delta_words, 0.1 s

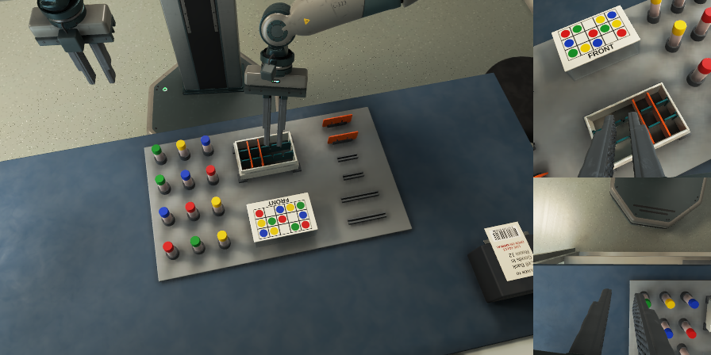R -337 737 570, 0 100 0, 100 0 6, 28. L 12 897 513, -4 87 -49, -100 0 8, 17. Base. Camera 1791, 0 91 42, 100 0 0

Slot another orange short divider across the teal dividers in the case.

R right 0 tipaway 0 L right 30 up 2 away 7 cw 13 B500500500
